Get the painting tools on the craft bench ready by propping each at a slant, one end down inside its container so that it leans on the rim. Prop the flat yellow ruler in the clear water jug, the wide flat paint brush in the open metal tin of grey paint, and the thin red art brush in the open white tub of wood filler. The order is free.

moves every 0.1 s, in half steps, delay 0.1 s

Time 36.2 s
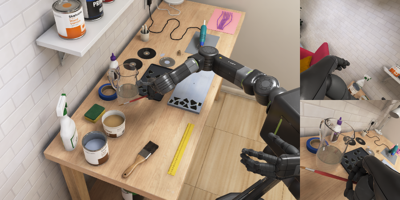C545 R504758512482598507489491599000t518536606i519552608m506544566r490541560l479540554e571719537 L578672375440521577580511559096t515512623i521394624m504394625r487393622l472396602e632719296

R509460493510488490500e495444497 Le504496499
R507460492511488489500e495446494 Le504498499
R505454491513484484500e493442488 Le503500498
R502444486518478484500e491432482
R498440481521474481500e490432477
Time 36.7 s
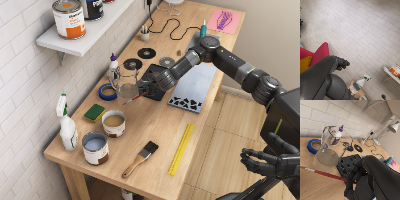C545 R506748510492599515476483596000t518536606i519552608m506544566r490541560l479540554e570704535 L578672375440521577580511559096t515512623i521394624m504394625r487393622l472396602e632719296

R494440479524474481500e487440474
R485448478523474484500
R478456479522472485500
R474470480523470487500t501502500i501497498
R467478480521468488500
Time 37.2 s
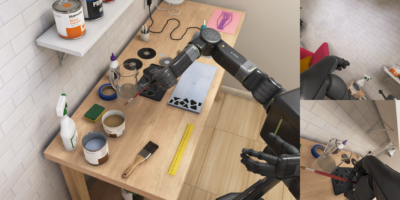C545 R502736506500595533451472582000t518536606i519552608m506544566r490541560l479540554e566693528 L578672375440521577580511559096t515512623i521394624m504394625r487393622l472396602e632719296

R461488483521466491500
R456498486521466494500
R458508492516468498500
R463514496511474501500t500504498i500497498r500500499l500500499
R477512500507484502500i501496497m500500499r500501498
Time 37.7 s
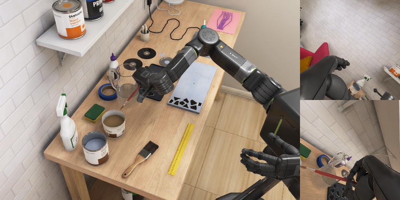C545 R492735504495588548428464560000t518536607i520552608m506544566r490541560l479540554e564692525 L578672374440521577580511559096t515512623i521394624m504394625r487393622l472396602e632719296

Rt501504498m500500498l500501498 L503498500
R499498498t501503498i500498498m500500499l500500499
Rm500500501l501500500
Rr500499501l501500501
R502500499500498500500t500502499
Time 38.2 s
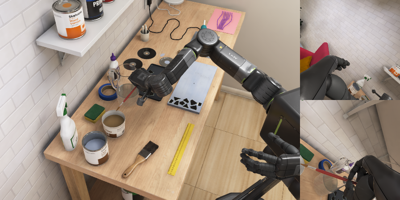C545 R489736504492587549426462555000t519536606i519552608m506544566r490542558l478541553e564693525 L578672375440521577580511559096t515512623i521394624m504394625r487393622l472396602e632718296

R495518494
R487538487
R473554478500500497500
R465562474
R465562474499498498500
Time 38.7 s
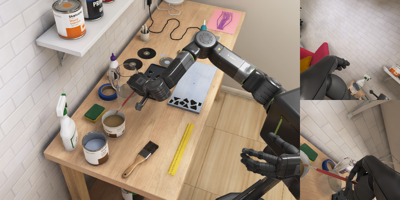C545 R485745501493587549425463555000t518536606i519552608m506544566r490541559l479541553e559695520 L579672375440521577580511559096t515512623i521394624m504394625r487393622l472396602e632718296

R470558478t501503499i501497499
R479548483t501504498i501496498r500501499e481524479
R486542488498500504500i501495497m500500498l500500499e484526482
R492534493497500505500t500502499i500497498m500500499e490520490
R496528495497500505500e493516495
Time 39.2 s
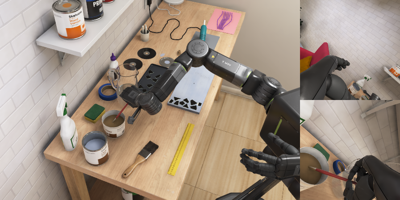C545 R478758497492587548425463555000t519536606i519552608m506544565r490542558l478541553e553700514 L578672375440521577580511559096t515512623i521394624m504394625r487393622l472396602e632719296

R498522497497500505500m500500501r500500501l500500501
R500522497497500505500
R502516499497500505500
R502512499
R503506500500500503500
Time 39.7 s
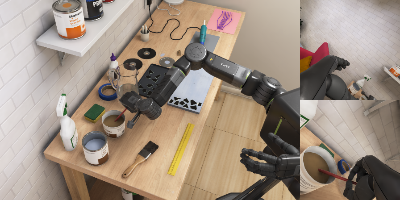C545 R478765496488588546427461556000t519536606i519552608m506544566r490542559l478541553e553703514 L578672375440521577580511559096t515512623i521394624m504394625r487393622l472396602e632718296

hold
hold
hold
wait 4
R503496500t500501499i500499499
Rt501500500i500499500
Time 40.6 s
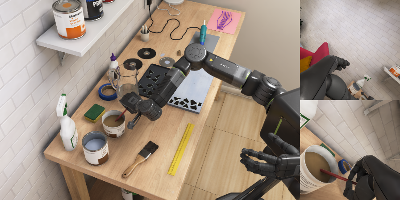C545 R478765496488588546427461556000t519536606i519552608m506544566r490542559l478541553e553703514 L578672375440521577580511559096t515512623i521394624m504394625r487393622l472396602e632718296

Rt500499500i500501500
Rt500498500i500502500
Rt500497500i500503500
Rt499493500i499510500m500499503r500499503l500499502
Rt498491500i498512500m500498504r500499504l501498503
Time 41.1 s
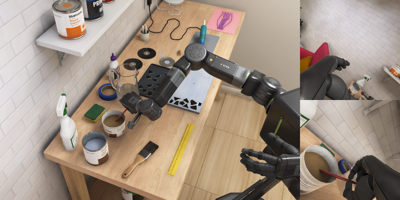C545 R478765496488588546427461556002t519533606i519555608m506544566r490542559l478541554e553703514 L578672375440521577580511559096t515512623i521394624m504394625r487393622l472396602e632718296

Rt499494500m500500506r500499504l501499503
Rt499499500m500501505r500499503l501499503
Rt500501500r500499503l500500502
R504480492m500500502r500500502l500500502
R509450475r500500501
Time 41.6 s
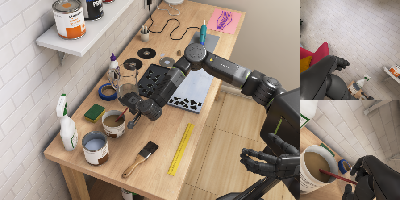C545 R478765496488588546427461556013t517527606i517566608m506544573r490540565l479539558e553703514 L578672375440521577580511559096t515512623i521394624m504394625r487393622l472396602e632718296

R511428463
R513428462
R510446471
R504472486
R503492498
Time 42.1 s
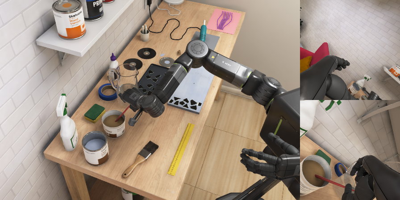C545 R480751489488588546427460556013t517527606i517566608m506543574r490540566l479539559e553697512 L578672374440521577580511559096t515512623i521394624m504394625r487393622l472396602e632718296

hold
hold
Ri500501500
Rt500497504i500504506m500500504
Rt500487514i500516515m499505523
Rt500475518i502529516m498528544
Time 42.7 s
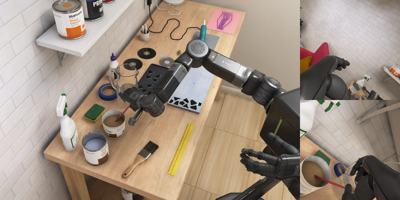C545 R480751489488588546427461556017t517525609i517570613m507543578r490540566l479539559e553697512 L578672375440521577580511559096t515512623i521394624m504394625r487393622l472396602e632718296

Rt499468511i503529508m497552542
Rt500475503i506520501m500548525
Rt498487499m503531505
Rt498495499m503517500
Ri501501500
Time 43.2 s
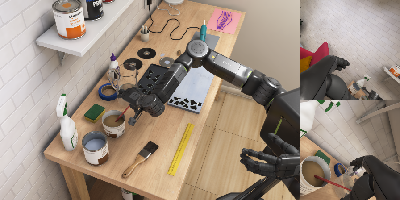C545 R480751489488588546427461556096t516489624i523605624m506599625r490540566l479539559e553697512 L578672375440521577580511559096t515512623i521394624m504394625r487393622l472396602e632718296

hold
R502498496t500503501i500495501m500496500
R502502473494498499500t500509501i500489501m500490500
R505508445488498497500t500511501i500489500m500488500
R507514415483498495500t500512500i501492499m500488500
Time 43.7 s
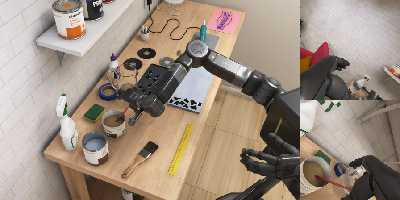C545 R480751486488589544426462556088t515495625i523596626m507599625r490540566l479539559e552697510 L578672375440521577580511559096t515512623i521394624m504394625r487393622l472396602e632718296

R508518397481498492500t500511500i501492500m500488500
R508520387478496492500t500511500i500488500m500488500
R508524387477496493500t500511500i500489500m500489500
R507530390478496495500t500504500i500496500m500495500
R507534393478496495500t500503500i500497500m500497500
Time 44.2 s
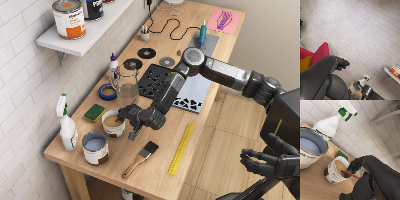C545 R481758456493596525423478560053t515513625i524580626m507580625r490540566l479539559e545700494 L578672374440521577580511559096t515512623i521394624m504394625r487393622l472396602e632718296

R506542398477496493500t500499500i500499500
R507550403477496493500t500504499i500496499m500497499r500500499l500500499
R506566411477496493500t500501500i500499500m500499500r500500501l500500501
R505576425479496493500t500503500i500498500m500499500r500500501l500500501
R503572449483498495500t499500500i500501500m500501500
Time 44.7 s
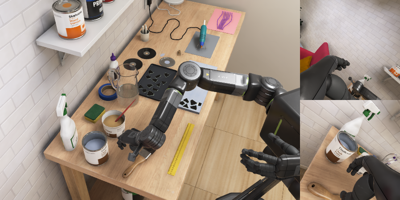C545 R482771433498600508420494560049t515515624i524578625m507578625r490540566l478539559e542708481 L578672374440521577580511559096t515512623i521394624m504394625r487393622l472396602e632718296

R502556470486498498500
R501528489492500499500
R503510498
hold
hold
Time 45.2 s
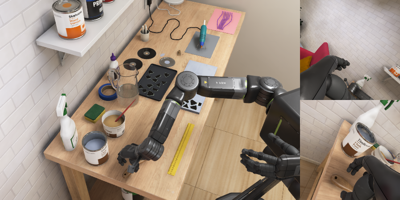C545 R482781427500600500420500560049t515515624i524578625m507578625r490540566l478539560e541713478 L578672374440521577580511559096t515512623i521394624m504394625r487393622l472396602e632718296

hold
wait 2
R501498504
hold
R500498503
hold
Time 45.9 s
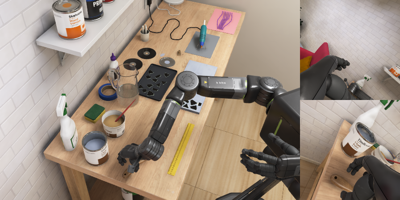C545 R482782427500600500420500560049t515515624i524578625m507578625r490540566l478539560e541713479 L578672374440521577580511559096t515512623i521394624m504394625r487393622l472396602e632718296

hold
hold
R504514502
R505530503
R505538503
R504530502498502501500
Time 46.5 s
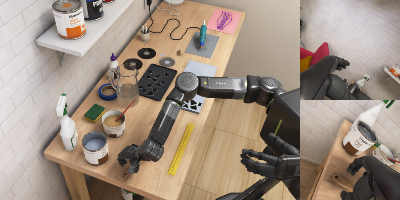C545 R483786428500600501420500560049t515515624i524578625m507578625r490540566l478539560e541715478 L578672374440521577580511559096t515512623i521394624m504394625r487393622l472396602e632718296

R501524502
R501518502
hold
R503502500
Rt501503500i500497500m500498500
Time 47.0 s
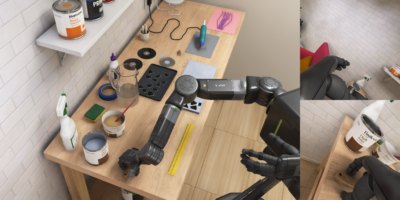C545 R483790428500600500420500561049t514515624i524579625m507578625r490540566l478539560e541717478 L579672374440521577580511559096t515512623i521394624m504394625r487393622l472396602e632718296

Rt501505500i500495500m500496500
hold
Ri500495500m500496500
Rt500504500i500496500m500496500
Rt500504500i500496500m500496500
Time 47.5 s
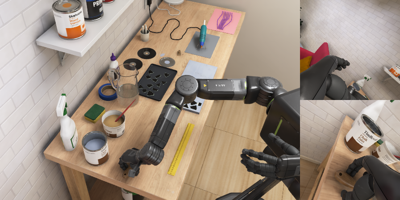C545 R483790428500600500420500561041t515517624i524573625m506573625r490540566l478539560e541717478 L579672374440521577580511559096t515512623i521394624m504394625r487393622l472396602e632718296

Rt500505500i500495500m500496500
Rm500496500
Rt500505500i500495500m500496500
Rt501506500i500495500m500496500
Ri500495500m500496500
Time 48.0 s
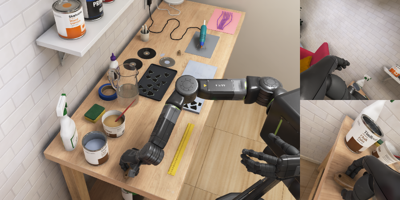C545 R483790428500600500420500561032t514520625i524566625m506566625r490540566l478539560e541717478 L579672374440521577580511559096t515512623i521394624m504394625r487393622l472396602e632718296

Rt501507500i500495500m500496501
Rt500507500i500495500m500496501
Rt500503500i500499500m500495500
Rt501509498i499497499m500497499r500500499
Rt502520495i498492497m499493496r500500497l501500498
Rt503531490i498487495m499489494
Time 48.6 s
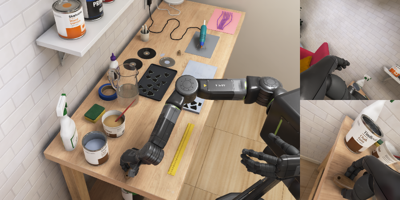C545 R483790428500600500420500561026t515521625i524563626m507562626r490540566l478539560e541717478 L579672374440521577580511559096t515512623i521394624m504394625r487393622l472396602e632718296

Rt503532490i498486495m499487494r500500497l501500497
R502502503i498485495r500500497
R502492503497500502500t503531490r500500497l501500497
R504480505492500506500r500500497
R502464506489500509500r500500497l500500498
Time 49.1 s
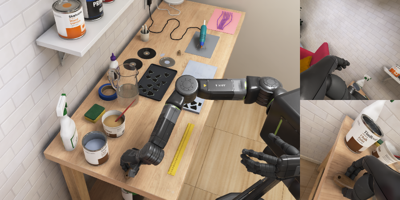C545 R483790428499600498420500561024t515523625i524562625m506562625r490540561l479539555e541716480 L578672374440521577580511559096t515512623i521394624m504394625r487393622l472396602e632718296

R503452508487500510500l500500498e503470533
R506434508484500512500r500501497l500500498
R507418509480500516500
R511416514475500520500
R514422517472500519500r499501499l500501499
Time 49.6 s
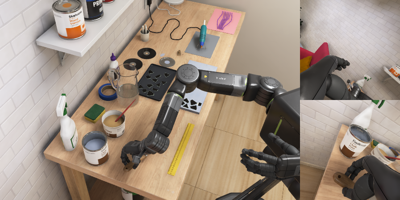C545 R483775429487598484420500561023t514524624i524562625m506562625r491541557l479539553e544708493 L579672374440521577580511559096t515512623i521394624m504394625r487393622l472396602e632718296

R515436522472500519500
R515446522472500519500
R515458519475500517500r500502499l500501499
R514468514483500514500
R509480508491500507500
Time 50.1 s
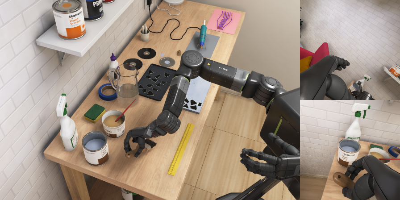C545 R486761433472588463420500561023t514524624i524562625m506562625r490543556l478541551e549707509 L578672375440521577580511559096t515512623i521394624m504394625r487393622l472396602e632718296

R505490503
hold
hold
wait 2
R503498498
hold
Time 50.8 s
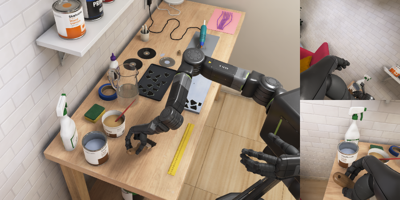C545 R487759434470587460420500561023t514524624i524562625m506562625r490543556l478541551e550707510 L578672374440521577580511559096t515512623i521394624m504394625r487393622l472396602e632718296

hold
hold
R501472502497496502500
R497444502492494506500
R490414503486492508500
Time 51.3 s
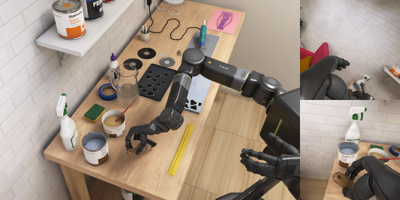C545 R486754433469585458419500559023t514524624i524562625m506562625r490543556l478541551e551706511 L578672374440521577580511559096t515512623i521394624m504394625r487393622l472396602e632718296

R483402501485490510500
R472396499482490509500
R460398498482490509500e510474510
R446404497481490508500t505530490i497484494l500501500
R435412492479488509500
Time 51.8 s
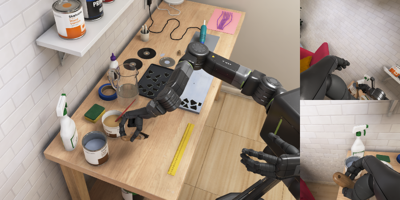C545 R479732433467576444415502552023t514524624i524562625m506562625r490543556l478541551e554701515 L578672375440521577580511559096t515512623i521394624m504394625r487393622l472396602e632718296

R424426491479488509500
R414436488482490509500
R406452488482490506500
R401468484482488506500
R397490482484488505500
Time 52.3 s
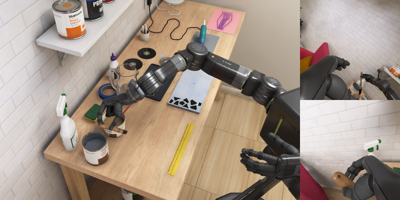C545 R458716429470564429410505543023t514524624i524562625m506562625r490543556l478542551e549700506 L578672375440521577580511559096t515512623i521394624m504394625r487393622l472396602e632718296

R401508481488488504500
R418518480492490503500
R442522485495492504500
R471516490
R492508496498500501500
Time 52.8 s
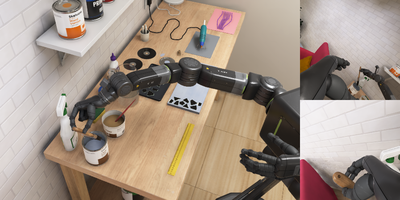C545 R437719425476557421406505533023t514524624i524562625m506562625r490543556l478542551e543706487 L578672374440521577580511559096t515512623i521394624m504394625r487393622l472396602e632718296

R502498499
hold
hold
R506516511498502501500
R510534523497502502500
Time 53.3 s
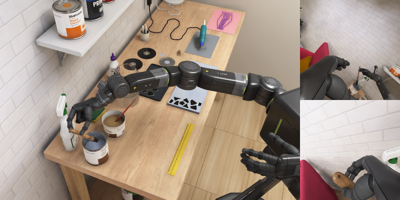C545 R437719425475556421406505534023t514524624i524562625m506562625r490543556l478542551e543706488 L578672375440521577580511559096t515512623i521394624m504394625r487393622l472396602e632718296

R515556539498502504500
R518564542497502505500
R516570536
R513568526
R510564515502500499500
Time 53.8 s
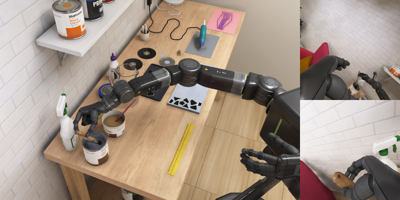C545 R439734433472554420407503535023t514524624i524562625m506562625r490543556l478542551e546714501 L578672375440521577580511559096t515512623i521394624m504394625r487393622l472396602e632718296

R509558511504500499500
R505546506506500498500
R504540502508500497500
R502530496509500498500
R501526494509500498500t503522494i498487496m500491496e493498485
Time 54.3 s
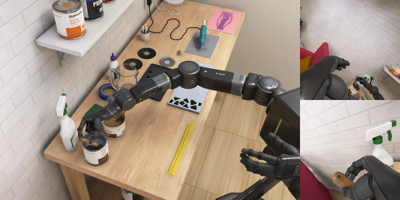C545 R440748435473558423407503535023t514524624i524562625m506562625r490543556l478542551e546718501 L578672375440521577580511559096t515512623i521394624m504394625r487393622l472396602e632718296

R499520493509500498500t503521494
R501516492509500498500
R501516492509500498500
R499514493509500498500
R501512492508500497500
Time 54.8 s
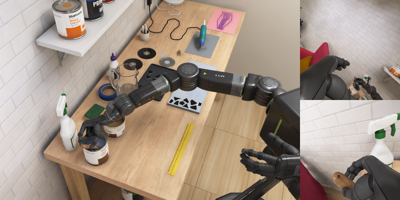C545 R440754434474564427407502536024t515524624i524562626m506562625r490543556l478542551e545718497 L578672375440521577580511559096t515512623i521394624m504394625r487393622l472396602e632718296

R502508493506502498500
R502504496504502499500
Rt503525493i497486495m499490495
Rt503527492i497485495m499488495
R502504499t504530490i497484493m499487494
